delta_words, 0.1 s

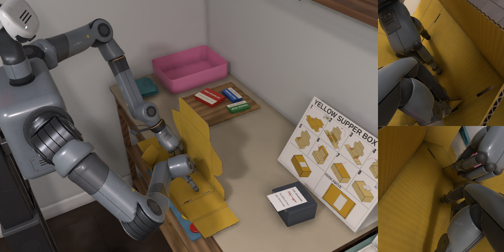R -55 1108 1109, 37 92 13, -28 -3 96, 73, tips 16 -13 121, 29 109 122, 6 44 75, -13 40 67. L -130 1076 1226, 17 91 37, -62 -20 76, 0, tips 17 -32 123, 23 -45 122, 6 -45 121, -13 -47 119. Base. Camera 1123, -4 61 79, 100 6 0

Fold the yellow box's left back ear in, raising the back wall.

R right 1 down 24 near 2 tipnear 2 tipleft 1 close 15t509504501i500497500m500500500r500500500 L right 7 down 18 away 14 tipleft 1t504470488i501494501m500505498r500500500 B500500500
